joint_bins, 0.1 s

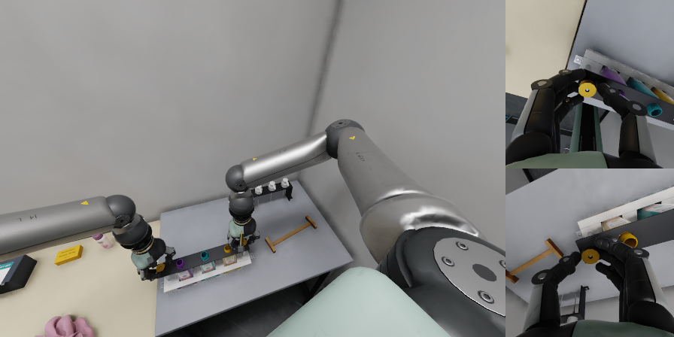R joints 85 42 -109 112 -70 -12 97, 441 -196 993, 0 0 -100, 46 89 0, 27, tips 0 -22 146, 23 16 146, 0 23 147, -23 16 146. L joints 94 17 -122 94 -58 2 -98, 511 84 992, 0 0 -100, 10 -100 1, 28, tips 0 21 145, 23 -15 146, 0 -25 147, -23 -16 146. Torso joints 925. Base. Camera 129 -45 1659, 64 -39 -66, -52 -86 0

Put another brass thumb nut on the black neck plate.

130 127 125 129 130 127 87 76 128 128 128 128 129 129 128 127 129 128 129 129 123 130 135 127 121 123 168 79 128 128 128 128 127 128 128 128 128 128 128 128 128 128 128 128
